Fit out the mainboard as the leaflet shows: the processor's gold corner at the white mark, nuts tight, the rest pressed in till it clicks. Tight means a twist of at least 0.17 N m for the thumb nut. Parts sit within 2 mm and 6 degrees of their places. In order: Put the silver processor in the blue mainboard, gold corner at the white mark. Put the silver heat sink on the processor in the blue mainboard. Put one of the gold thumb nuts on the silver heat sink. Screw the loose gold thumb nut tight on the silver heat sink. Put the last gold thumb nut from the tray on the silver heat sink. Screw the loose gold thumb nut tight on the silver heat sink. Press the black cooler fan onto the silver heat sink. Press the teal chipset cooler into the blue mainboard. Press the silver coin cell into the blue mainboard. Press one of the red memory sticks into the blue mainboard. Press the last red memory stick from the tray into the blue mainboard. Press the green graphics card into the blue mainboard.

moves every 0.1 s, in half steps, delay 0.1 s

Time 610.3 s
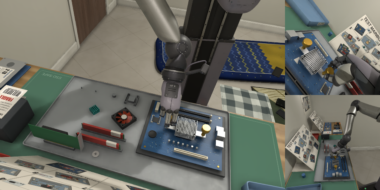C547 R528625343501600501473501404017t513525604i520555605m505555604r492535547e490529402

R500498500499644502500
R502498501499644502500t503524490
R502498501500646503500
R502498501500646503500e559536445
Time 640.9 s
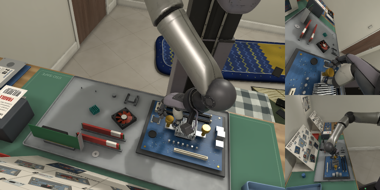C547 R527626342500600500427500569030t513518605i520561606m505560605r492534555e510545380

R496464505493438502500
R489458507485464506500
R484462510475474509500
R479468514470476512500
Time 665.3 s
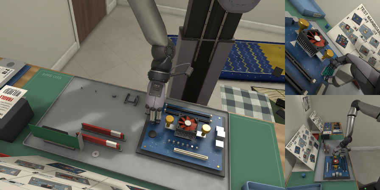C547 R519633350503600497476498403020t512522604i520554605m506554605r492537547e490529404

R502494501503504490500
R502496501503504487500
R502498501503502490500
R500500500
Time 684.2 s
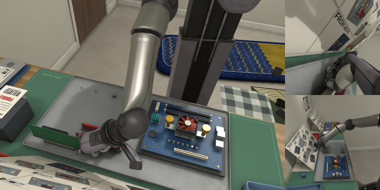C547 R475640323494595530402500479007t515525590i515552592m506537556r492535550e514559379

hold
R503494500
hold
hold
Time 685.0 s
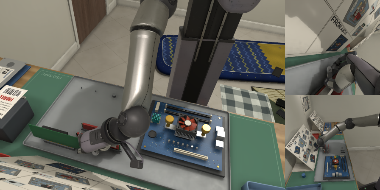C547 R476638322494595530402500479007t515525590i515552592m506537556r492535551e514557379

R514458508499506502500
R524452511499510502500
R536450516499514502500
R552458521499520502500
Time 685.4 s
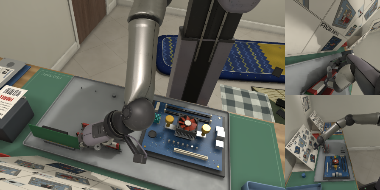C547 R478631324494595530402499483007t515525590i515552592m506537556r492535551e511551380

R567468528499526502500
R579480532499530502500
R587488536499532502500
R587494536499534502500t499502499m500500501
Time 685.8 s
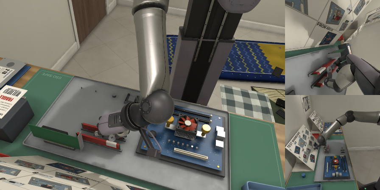C547 R489626328497596529400498497007t515525590i515552592m506537556r492535551e510544380

R582500535499532502500t500503499i501496499
R576508532499530502500m500500499r500500499
R572514529499528502500t500503499
R566518527500526500500t500502499i501497498m500500499
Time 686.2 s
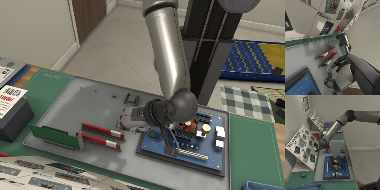C547 R502627333502596528401497515007t514525590i515552592m506537556r492535550e513542379

R558518523500524500500i500497498m500500501
R551520523500520500500r500500501
R544520519500518500500
R534520515500514500500
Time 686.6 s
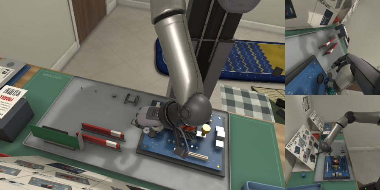C547 R512630337505596528404497528007t514525590i515552592m506537557r492535550e516544377

R527520511500510500500
R517520508
R509518505
hold
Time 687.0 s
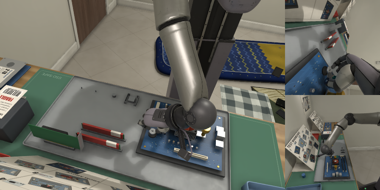C547 R516634338506596527406497533007t514525590i515552592m506537557r492535551e518546376

hold
R502500501
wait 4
R500500503499500504500
R502502504498500506500
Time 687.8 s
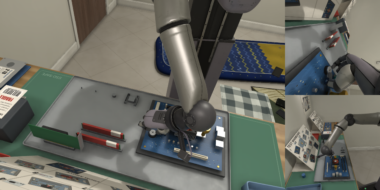C547 R516635338507596527406497533007t514525590i515552592m506537557r492535551e518548376

R502504504
R502504504
R502504501
R502504501
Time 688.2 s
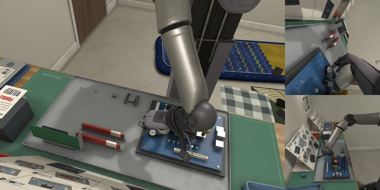C547 R516636339504596527406495533007t514525590i515552592m506537557r492535551e519548376

hold
R502502501
hold
hold
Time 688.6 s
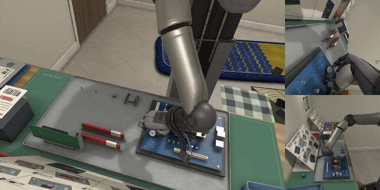C547 R516637338504596526406495533007t514525590i515552591m506537557r492535551e519548376

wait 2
Rt500503499
Rt500504499i501496499m500500499r500500499
hold
Rm500500498r500501498
hold
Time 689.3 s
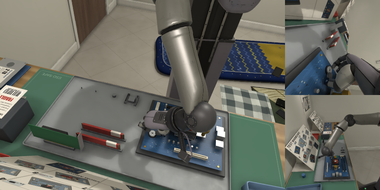C547 R516637338504596526406495533007t514525590i515552591m506537556r492535550e519549376

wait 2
Rt500503499i501497499
R502500501t500501500i500499500
Rt500499500i500501500
Rt500497500i500502500
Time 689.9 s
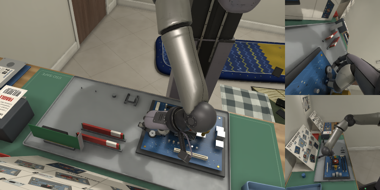C547 R516637338504596526406495533007t514525590i515552591m506537555r492536549e519549376

Rt500496501i500504500
Rt500495501i500504500
Ri499503500
hold
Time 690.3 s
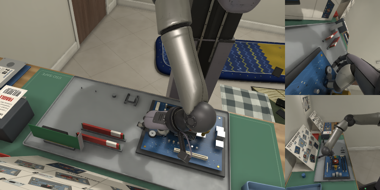C547 R516637338504596526406495533012t514522590i515556591m506537555r492536549e519549376

Rt500498500i500501500m500500501
Rt500501500i500501500m500499504r500499503
Rm500500505r500499504
Rt500501500i499501500m500500505r500499505
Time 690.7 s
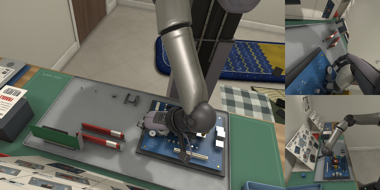C547 R516637338504596526406495533014t514520591i515557591m506537557r492535550e519549376

Rm500500504r500499504
hold
hold
R503492500r500500501
R502486497t501504500i501496500
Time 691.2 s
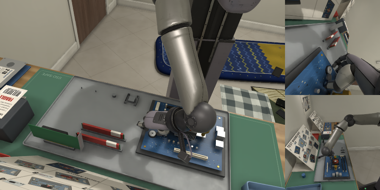C547 R516637338504596526406495533014t514521591i514558591m506537562r492534555e519549376

R502486497t501505500i501495500
hold
Ri500495500
Ri500495500
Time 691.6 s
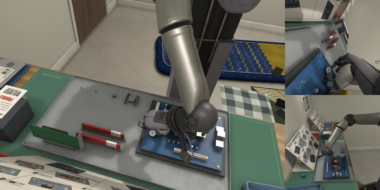C547 R516635338504596527406495533008t515525591i515553591m506537562r492534555e519548376

Rt499502499
Rt499502500
Rt500503500
Rt500503500
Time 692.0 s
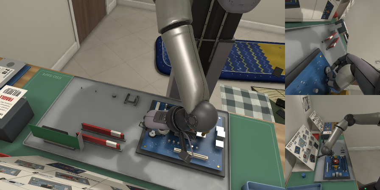C547 R516635338504596526406495533003t514527591i515549592m506537562r492534555e519548376

Rt500501499i500498499
Rt501502498i501496498m500500498r500500498
R502500501t500500499i500499500m499500500r499500500
R502504501t500503499i500498499m500500499r500500499
R502506501t500501501i500502501m500500502r500500501
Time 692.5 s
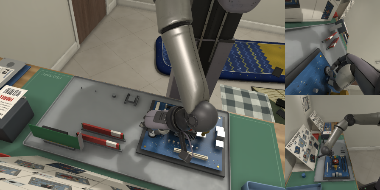C547 R516635338504596526406495533000t515530589i516546590m506536561r492534554e519548376

R502506501i500502501
R502504501
R503504502
Rt500499501i499501501
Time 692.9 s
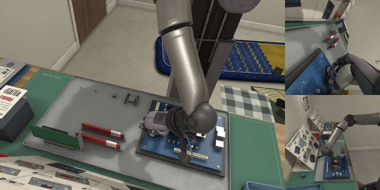C547 R516636338504596526406495533000t515531590i516547591m506536563r492534555e520549375

R500500503
R500486503i499502501
R500470503
R502462501
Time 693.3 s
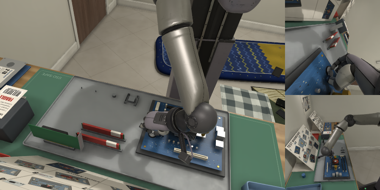C547 R516636338504596526406495533000t515531590i515548592m506536563r492534555e519548375

R503462502i500499500
R503476502i500499500
hold
hold
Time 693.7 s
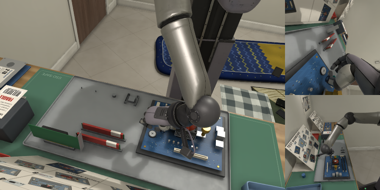C547 R516631338504596526406495533000t515530591i515549592m506536563r492534555e518545376

hold
hold
Rt500497504i499504505m499500503
Rt500490510i498516512m499502516
Rt500474514i500530513m497524537
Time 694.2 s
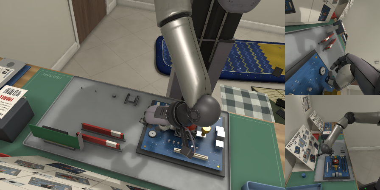C547 R516631338504596526406495533002t515529593i515551595m505536564r492534555e518544376

Rt497465509i505532507m499544538
Rt499472504i504523501m499545526
Rt499483498i505510499m502529507
Rt500492498m502514500
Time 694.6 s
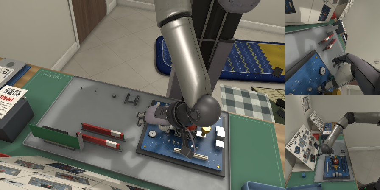C547 R516631338504596526406495533074t513494605i518585605m503578606r492534555e518544376

Ri502502500m502509500
Rm501507500
hold
R502496501t500504501i500495500m500496499
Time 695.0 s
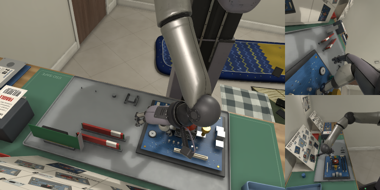C547 R516631338504596526406495533081t513489603i520588605m505589606r492534555e518544376

R499488502494496501500t500512502i500487501m500488500
R495478503488492503500t500514501i500487500m500488500
R491466505478486503500t500513500i500488500m500488500
R488460506471482505500t500509500i500489500m500488500
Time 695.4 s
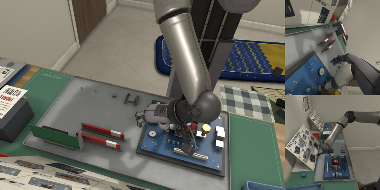C547 R515629338503597523405495531063t513501605i520575605m505578605r492534555e516543377

R487454507465478505500t499511500i500488500m500488500e446448539
R485454506464476507500t500513500i500488500m500488500
R484454508463474509500t500511500i500488500m500488500
R482458506463472511500t500510500i500495500m500488500
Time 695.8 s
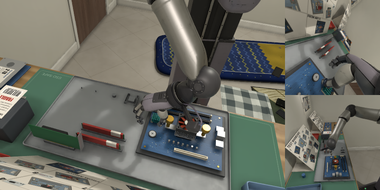C547 R513622338498600504402497520036t513514605i520561605m505564605r492534555e508534383

R482470506463470514500t500509500i500494500m500495500
R482484506466470517500t500504500i500497500m500496500
R479496507468468518500t500501499i500498499
R478502505471468520500t500505498i500496499m500495499r500500499
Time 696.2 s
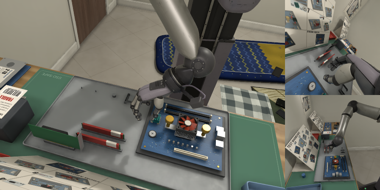C547 R509617338491598482400492504020t513523605i520555606m505556605r492534555e502528389

R475502506473466522500t500502500i500499500m500499500r500500501
R475504506477466523500
R473504505481464524500i500501501r500500501
R472504503486462524500i500501500
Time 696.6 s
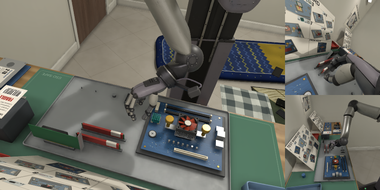C547 R504618338485593465403479487016t513525605i520553605m505554605r492534556e499528392

R470504502492460527500
R470506502497460526500
R468506502505460527500
R466506501509460525500
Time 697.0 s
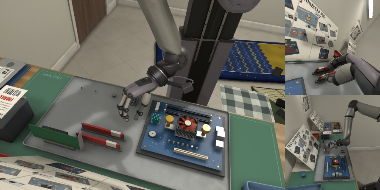C547 R499619338480588457413464467017t513525605i520554605m505554605r492534556e497528394

R466506501515460522500
R466506498519460518500
R466506498522460515500
R466506498524460511500
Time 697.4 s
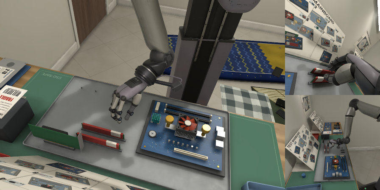C547 R493620338479589460428459445017t513525605i520554605m505554605r492534556e496526396

R466506498525460507500
R467508500526460505500e490478525
R467508500526460503500e486484527
R467510500524460501500
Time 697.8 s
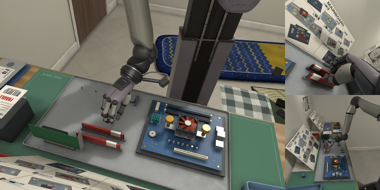C547 R487622338483594469445465424017t513525605i520554605m505554605r492534556e495522399

R466510498522460497500
R468512498519460495500
R472512500517464495500
R476514501511470496500
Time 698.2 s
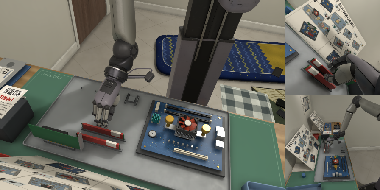C547 R482624338491597478463476410017t513525605i520554605m505554605r492534556e492521404

R483518502507478498500
R490520500504486498500
hold
R500508500
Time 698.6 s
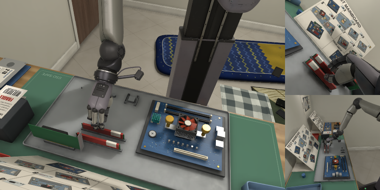C547 R479627338495598482475481405017t513525605i520554605m505554605r492534556e488526409

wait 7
R503498500
hold
hold
R503506500
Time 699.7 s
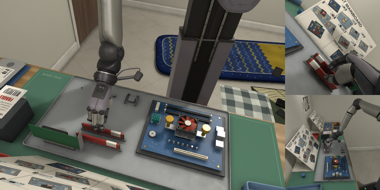C547 R479628338495598482475481405017t513525605i520554605m505554605r492534556e487527409

R501514498
R501522498
R501522498
R502520501
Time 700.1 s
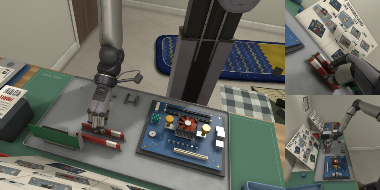C547 R479631337495598482475481405017t513525605i520554605m505554605r492534556e487529408

R503516500
R502510501
hold
hold
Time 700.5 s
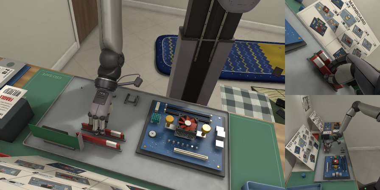C547 R479633337495598482475481405017t513525605i520554605m505554605r492534556e487531407

hold
Rt500506500i500495500m500495500
hold
Rt500506500i500495500m500495500
Rt500502499i500499499m500499499
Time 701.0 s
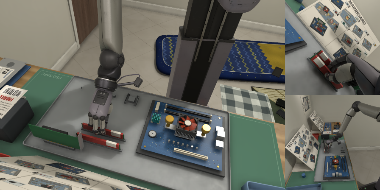C547 R479633337495598482475481405008t513529605i520550605m505550605r492534556e487532407

Rt500506498i500497499m500497499r500500498
Rt500502499i500499500m500499499r500500499
Rt500506498i499497499m500497499r500500499
Rt501508498i499496499m500496499r500500497
hold
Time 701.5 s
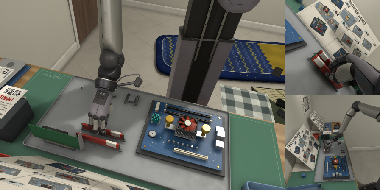C547 R479633337495598482475481405004t513532604i520548605m505548605r492534555e487532407

R503496500
R503490500r500500498
R502480501r500500498
R500472500t501506498r500500498
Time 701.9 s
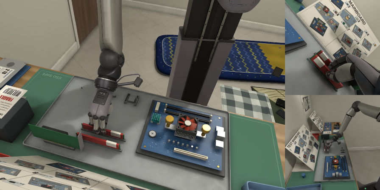C547 R479633337495598482475481405003t513533604i520548605m506548605r492534552e487531407

R500468500r500500498
R502472501502502501500i500497499r500501498
Rt500505498
Ri500498499
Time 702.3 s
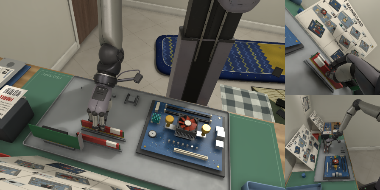C547 R479629337495598482475481405003t513533604i520548605m506548605r492534549e487528408

R502498501500500500500r500501499
Rt500506498
Rt500507498i499497499
R504496501m499497498
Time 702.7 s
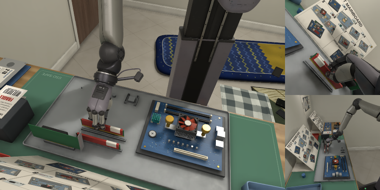C547 R479628338495598482474482405003t513532604i520548605m506547605r492535548e488527408

R518484504
R535468507
R560450514
R582440522499498502500
